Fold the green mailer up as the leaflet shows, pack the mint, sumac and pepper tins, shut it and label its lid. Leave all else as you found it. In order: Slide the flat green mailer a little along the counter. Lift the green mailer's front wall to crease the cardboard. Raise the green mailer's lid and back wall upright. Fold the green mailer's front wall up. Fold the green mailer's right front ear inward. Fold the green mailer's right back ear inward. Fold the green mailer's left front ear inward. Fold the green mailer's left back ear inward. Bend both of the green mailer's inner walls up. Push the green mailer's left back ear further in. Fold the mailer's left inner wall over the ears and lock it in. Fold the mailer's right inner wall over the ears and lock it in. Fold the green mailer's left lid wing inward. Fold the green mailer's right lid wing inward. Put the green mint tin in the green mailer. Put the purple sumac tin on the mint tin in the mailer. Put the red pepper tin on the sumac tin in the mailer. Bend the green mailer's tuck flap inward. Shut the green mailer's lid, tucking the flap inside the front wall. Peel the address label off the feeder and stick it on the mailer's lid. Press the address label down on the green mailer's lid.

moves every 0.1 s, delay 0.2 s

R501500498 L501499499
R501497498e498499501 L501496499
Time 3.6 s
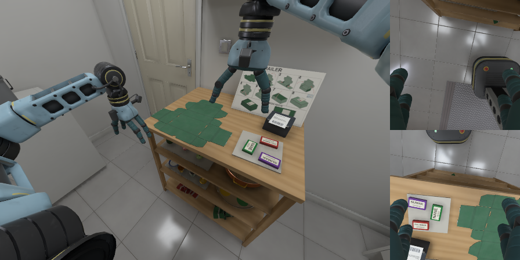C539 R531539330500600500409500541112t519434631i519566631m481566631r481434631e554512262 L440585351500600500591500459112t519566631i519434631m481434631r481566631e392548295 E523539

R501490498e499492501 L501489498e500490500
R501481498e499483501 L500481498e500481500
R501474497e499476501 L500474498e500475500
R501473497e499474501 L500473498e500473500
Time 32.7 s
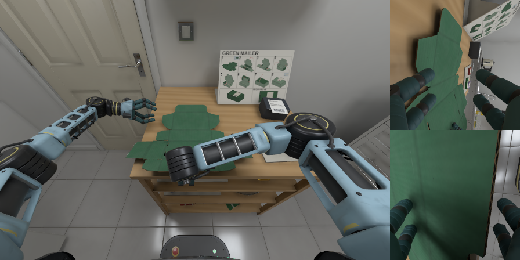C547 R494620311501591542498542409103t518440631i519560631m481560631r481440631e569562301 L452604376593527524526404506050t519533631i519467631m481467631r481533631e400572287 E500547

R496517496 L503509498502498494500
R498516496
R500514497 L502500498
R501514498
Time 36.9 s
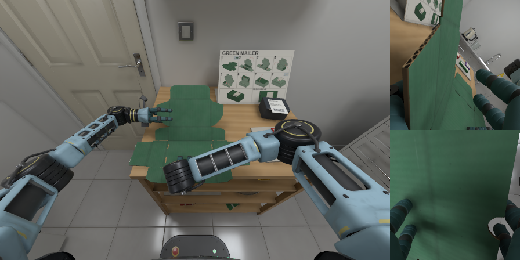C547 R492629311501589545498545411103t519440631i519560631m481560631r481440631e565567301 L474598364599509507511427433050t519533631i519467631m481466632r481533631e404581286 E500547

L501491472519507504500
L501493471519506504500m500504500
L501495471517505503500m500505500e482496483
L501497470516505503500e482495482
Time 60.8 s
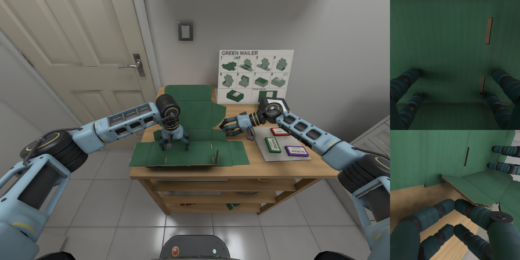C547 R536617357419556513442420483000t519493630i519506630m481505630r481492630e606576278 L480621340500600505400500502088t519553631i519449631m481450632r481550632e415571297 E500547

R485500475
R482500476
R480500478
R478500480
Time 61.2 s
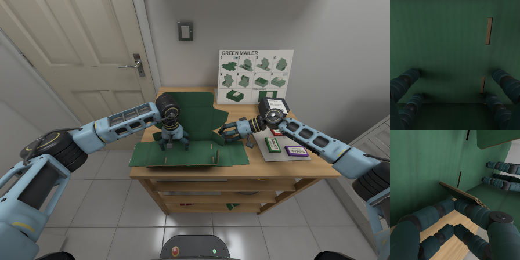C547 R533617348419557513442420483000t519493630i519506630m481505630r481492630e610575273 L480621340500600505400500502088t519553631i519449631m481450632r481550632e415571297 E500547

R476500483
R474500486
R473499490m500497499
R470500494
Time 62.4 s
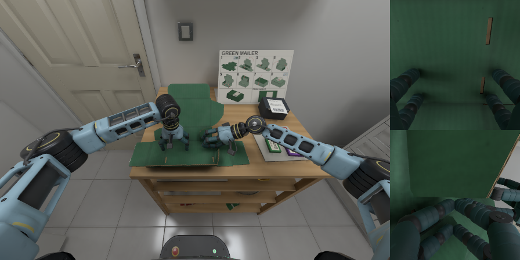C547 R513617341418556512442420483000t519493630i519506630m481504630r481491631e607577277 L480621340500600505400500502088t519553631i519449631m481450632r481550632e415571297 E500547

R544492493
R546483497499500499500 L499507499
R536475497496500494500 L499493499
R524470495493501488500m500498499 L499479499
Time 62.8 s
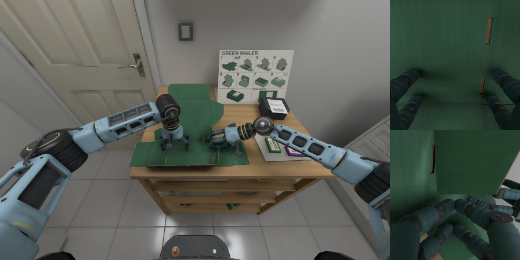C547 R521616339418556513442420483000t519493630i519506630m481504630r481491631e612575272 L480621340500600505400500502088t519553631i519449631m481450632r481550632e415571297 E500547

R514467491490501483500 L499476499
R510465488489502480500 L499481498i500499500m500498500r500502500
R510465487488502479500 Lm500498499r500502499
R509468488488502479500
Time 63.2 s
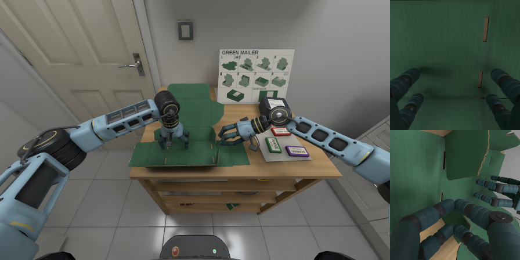C547 R531608337425565510434425489000t519493630i519506630m481504630r481491631e616568268 L480617340500600505400500502086t519552631i519449631m481450632r481550632e415569297 E500547

R507477492491502484500 Lt500501500
hold
hold
hold
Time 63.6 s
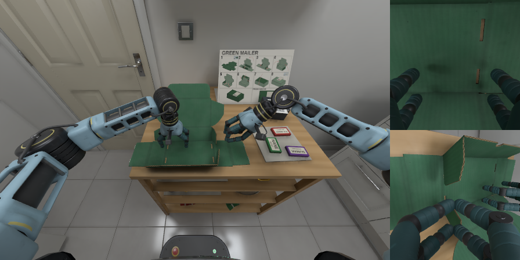C547 R535598334440580502420440499000t519493630i519506630m481504630r481491631e615561273 L480615340500600506400500502087t519552632i519448631m481448631r481552631e415568297 E500547

hold
hold
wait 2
L498500498
R500500498
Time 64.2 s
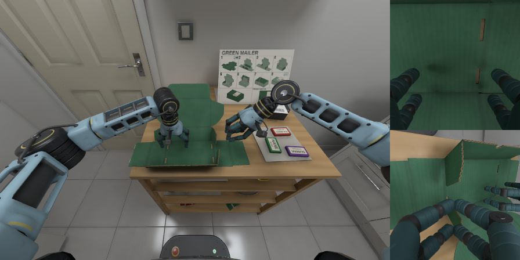C547 R535597333443582500418443501000t519493630i519506630m481504630r481491631e614561273 L480615340500600506400500502088t519552632i519448631m481448631r481552631e415568297 E500547

hold
L499500499
hold
hold
R492499498500500493500t500499500i500500499m500501500r500501499 L494488496t500496499i500504499m500506500r500495500
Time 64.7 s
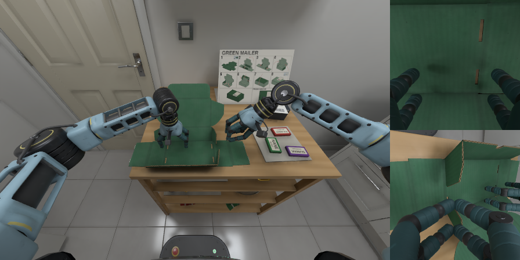C547 R535597333443582500418443501000t519493630i519506630m481504630r481491631e614561273 L480615340500600506400500502088t519552632i519448631m481448631r481552631e414568297 E500547

R484499498500499485500t500487502i500513502m500513502r500490501 L488475493500499500500
R477499497501499479500t500474502i500526502m500526502r500478501 L483465491t500496500i500504500m500506500r500495500
R475499497501500477500t500474500i500528500m500528500r500475500e468484534 L481462490t500494500i500506500m500506500r500495500
R475498497501500476500e466481533 L480464488500499498500t500494500i500506500m500506500r500495500
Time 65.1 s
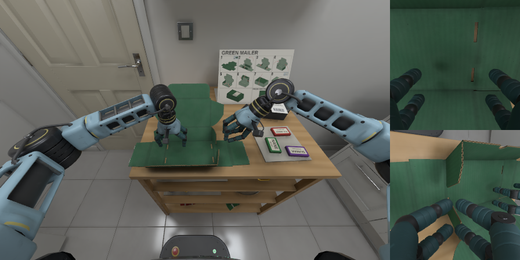C547 R533597333451587500413451500010t519486632i519512631m481511631r481487631e612560276 L477610338500600506400500502081t519549631i519452631m481452631r481548631e412567297 E500547

R476498497501500476500t500494499i500509499m500510499r500491499 L481469485499499495500t500495500i500505500m500506500r500495500
R476499497501500476500m500503500r500497500 L479478480499500489500t500495500i500505500m500506500r500495500
R475499497501500476500t500501500i500499500 L477487475498500482500t500495500i500506500m500506500r500495500
R473500497501500480500i500499500 L475494471498500478500t500495500m500505500r500495500
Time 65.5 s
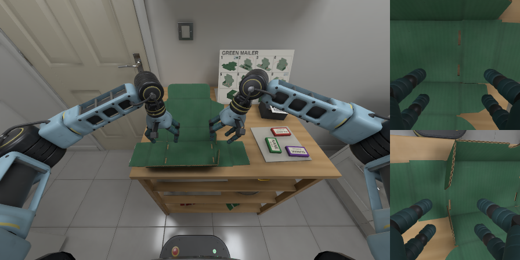C547 R526597332475597499403475500054t519465631i519535631m481534631r481466631e602554287 L472599335504600506400504501069t519543631i519457631m481459631r481543631e407563294 E500547

R471501497501500484500r500501500 L475497469498501476500t500495500i500505500m500505500r500495500
R469504497t500501500 L475498469498501476500t500495500i500505500m500505500r500495500
R468506497501500495500i500499500m500499500 L476499469497501475500t500495500i500505500m500505500r500495500
R468509498t500501500 L476499469497501475500t500495500i500505500m500505500r500495500
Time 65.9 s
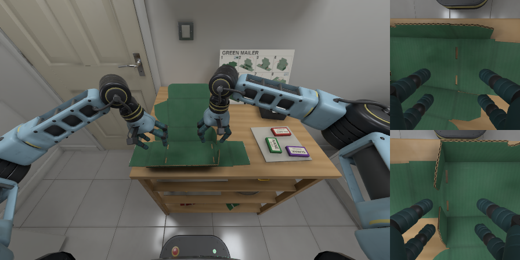C547 R518597332497600499400497500053t519465631i519534631m481534631r481466631e588550296 L464597326527596504404527501057t519536631i519463631m481464631r481538631e393565282 E500547

R469512498t500501500 L478500469497501475500t500495500i500505500m500505500r500495500
R475519498i500499500 L483506467499500476500t500495500i500505500m500505500r500495500
R482526498 L490514466499500477500t500495500i500505500m500505500r500495500
R488532499 L495521464500500478500t500495500i500505500m500505500r500495500
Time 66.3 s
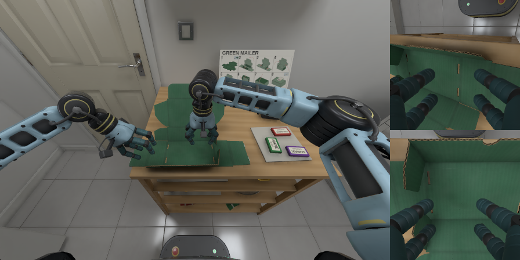C547 R507601332501600500400501500051t519466631i519534631m481533631r481466631e577550300 L457597316552585500415552501046t519530631i519469631m481470631r481532631e379563263 E500547

R491533499 L498525465500500479500t500495500i500505500m500505500r500495500
R495531499 L497528468500500481500t500495500i500505500m500505500r500495500
R497526499 L496530473500499483500t500495500i500505500m500504500r500495500
R499523499 L495535480500499487500t500495500i500505500m500504500r500495500
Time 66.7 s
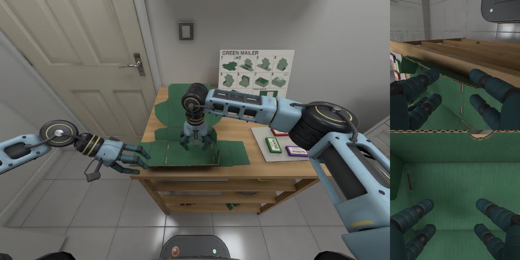C547 R502611332500600500400500500050t519467631i519533631m481533631r481466631e573554301 L456603305572570500430572501034t519524631i519474631m481476631r481527631e373554245 E500547

R500521499 L495537488500499491500t500495500i500505500m500504500r500495500
R501521499 L496528494500500495500t500495500i500505500m500504500r500495500
R501520500 L498516497t500495500i500505500m500504500r500495500
R502514499 Lt500495500i500505500m500504500r500495500
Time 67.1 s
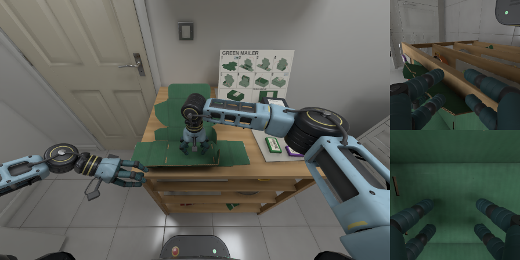C547 R502619332500600500400500500050t519467631i519533631m481533631r481466631e572558301 L454614300581558500442581500022t519518631i519480631m481480631r481521631e373551240 E500547

Lt500495500i500505500m500504500r500495500
R502507499 Lt500495500i500505500m500504500r500495500
Lt500495500i500505500m500504500r500495500
Lt500495500i500505500m500504500r500495500
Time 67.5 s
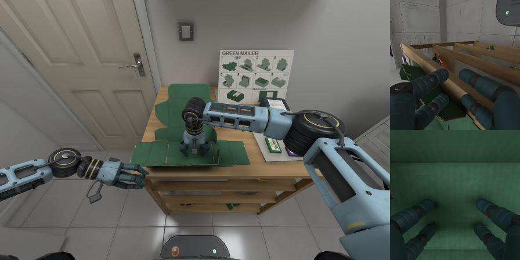C547 R502621333500600500400500500050t519467631i519533631m481533631r481467631e572560301 L454617299582557500443582500010t519512631i519485631m481485631r481515631e373552241 E500547

Rr500501500 Lt500495500i500505500m500504500r500495500
Li500505500m500499500r500495500
Rm500499500 Li500505500r500495500
L502499501i500505500r500495500
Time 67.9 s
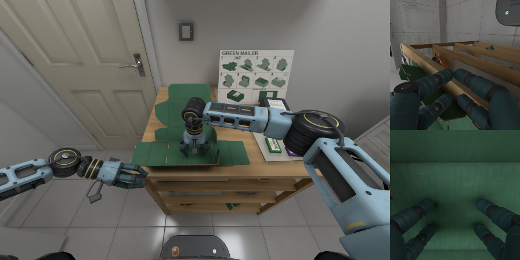C547 R502621333500600500400500500050t519467631i519534631m481534631r481467631e571560302 L454617300582558500442582500000t519506631i519491631m481489631r481510631e373552241 E500547

Lt500496498i500505497m500506498r500496498
L502499501t500495498i500505497r500497498
Ri500499500
Ri500499500 Li500505498m500504499
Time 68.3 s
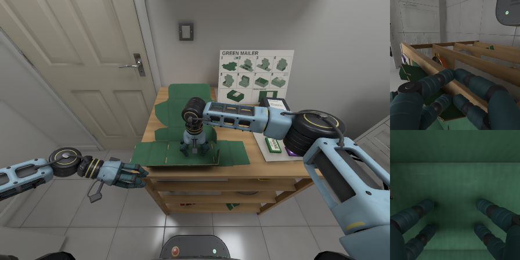C547 R502621333500600500400500500050t519467631i519534631m481534631r481467631e571560302 L454617300582558500442582500000t519505631i519493631m481489630r481504630e373552241 E500547

Ri500499501
Ri500498501
L502499504i500505498
Rt500501501m500498501 L503499514
L504499523t500497498
L504500529
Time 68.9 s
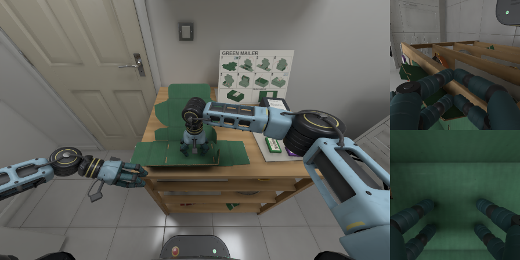C547 R502621333500600500400500500050t519467631i519533631m481533631r481467631e571560302 L454617301582557500443582500000t519504631i519492631m481492630r481505630e373553242 E500547

Rm500498500 L505500531
L507500531i500504498
L510500530t500498499
L514500528
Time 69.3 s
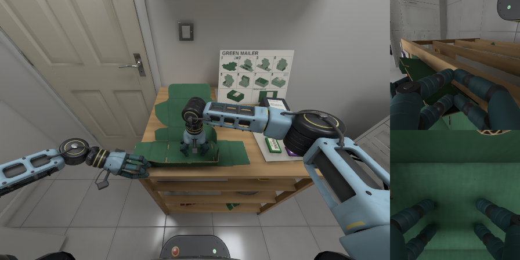C547 R502621333500600500400500500050t519467631i519533631m481533631r481467631e572560302 L455617310582557499443582500000t519505631i519492631m481492630r481505630e374559247 E500547

Rt500501500 L518499527
L521499525e510515525
L524499522
L526500519
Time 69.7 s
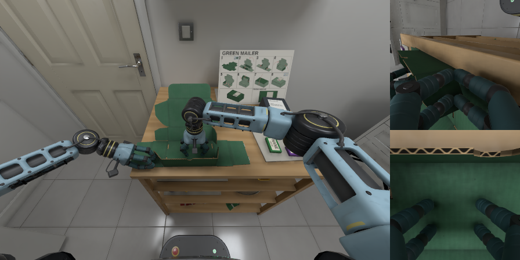C547 R502621333500600500400500500050t519467631i519533631m481533631r481467631e572560302 L460617319582557499443582500000t519505631i519492631m481492630r481506630e377566254 E500547

Rr500499500 L528500515
Rt500502500 L529500511
L531500505i500502499
L532500498
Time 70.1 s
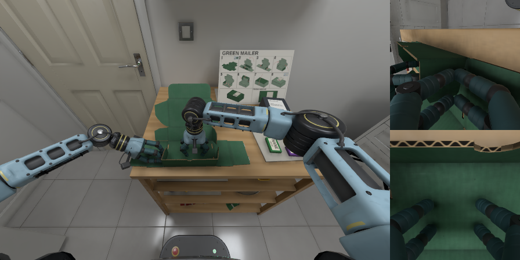C547 R502621333500600500400500500050t519466631i519533631m481533631r481467631e572560301 L468617325582558499442582500000t519506631i519494630m481492630r481506630e381571262 E500547

L527499494
L517499494t500498499
hold
Rm500499499
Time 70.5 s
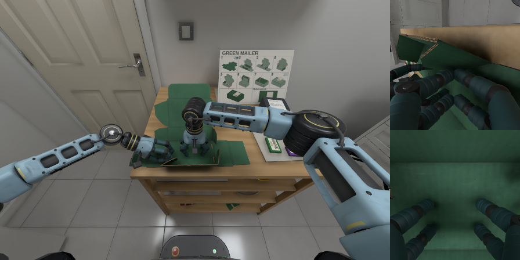C547 R502621332500600500400500500050t519467631i519533631m481533631r481467631e571560301 L477617324582558500442582500000t519505631i519492630m481492630r481506630e383573266 E500547

L494500502500500499500
L479500506
Ri500498500 L464500510
Rm500501501 L455498512500500500500
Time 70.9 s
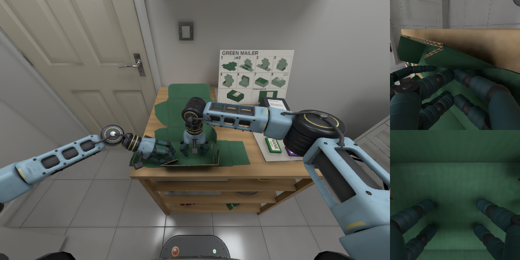C547 R502621332500600500400500500050t519467631i519533631m481532631r481468631e571560301 L477617324582557500443582500000t519505631i519492630m481492630r481506630e383574267 E500547

Rr500498501 L453497516501500500500
L456496522503500500500
L461495529506500501500
L467496536510500501500
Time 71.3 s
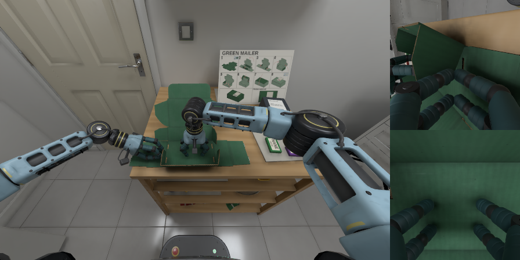C547 R502621333500600500400500500050t519467631i519533631m481532631r481468631e571560301 L463616329582557500443582501000t519505631i519492630m481492630r481506630e381571263 E500547

L471497541512500501500
Rm500501500 L474498543514500501500
Rt499502500r500497500 L478498546512499501500
L485499549509499500500
